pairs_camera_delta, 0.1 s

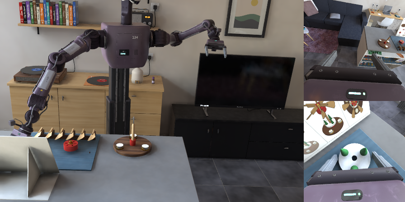R -674 265 1526, -39 90 -20, -82 -25 51, 110. L 421 -303 2061, -4 80 -60, -99 -9 -6, 110. Base. Camera 855, 5 -93 -36

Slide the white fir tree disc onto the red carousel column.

R: position x=+0 y=+0 z=-1 rotation rx=-0.1 ry=+0.0 rz=+0.0 grip=-40 | L: position x=+0 y=+0 z=+0 | base forward=+0 left=+0 turn_left=+0.0
